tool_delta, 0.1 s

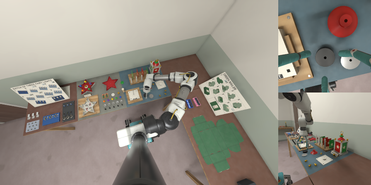R 79 1092 396, 0 100 0, 87 0 -50, 73, tips 0 -42 200, 37 21 199, -37 21 199. Base. Camera 1142, 0 93 36, 100 0 0

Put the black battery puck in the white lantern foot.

R501501524500500500499t500500500i500500500m500500500 B500500500
